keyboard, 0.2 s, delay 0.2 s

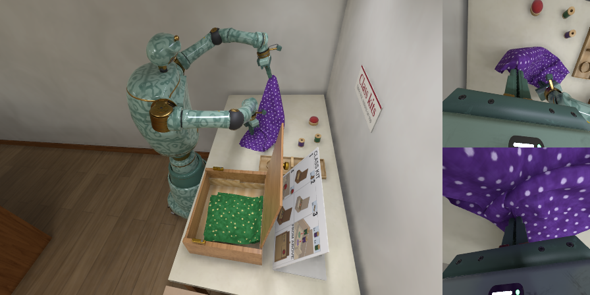R 60 945 1052, 1 100 1, 45 1 -89, 3. L 194 659 1215, 25 97 -6, -25 1 -97, 2. Base. Camera 959, -10 70 70, 99 14 0

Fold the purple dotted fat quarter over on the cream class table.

R> z2 L> z3
